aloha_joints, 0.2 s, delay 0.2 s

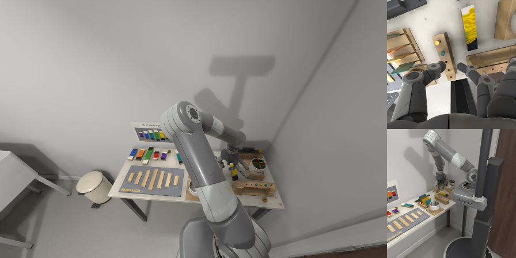R joints -35 48 -63 126 48 56 33, 458 -136 152, -1 -1 -100, -48 -88 1, 26, tips 0 -25 176, 30 125 157, 0 24 178, -30 125 157. Torso joints 867. Base. Camera 23 147 923, 73 -10 -67, -13 -99 0
[-0.605, 0.843, -1.103, 2.206, 0.834, 0.979, 0.574, 0.17, 0.000, -0.025, 0.176, 0.030, 0.125, 0.157, 0.000, 0.024, 0.178, -0.030, 0.125, 0.157, 0.867, 0.000, 0.000, 0.000]

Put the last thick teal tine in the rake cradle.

[-0.546, 0.923, -0.935, 2.170, 0.992, 0.868, 0.433, 0.17, 0.000, -0.025, 0.176, 0.030, 0.125, 0.157, 0.000, 0.023, 0.178, -0.030, 0.125, 0.157, 0.867, 0.000, 0.000, 0.000]
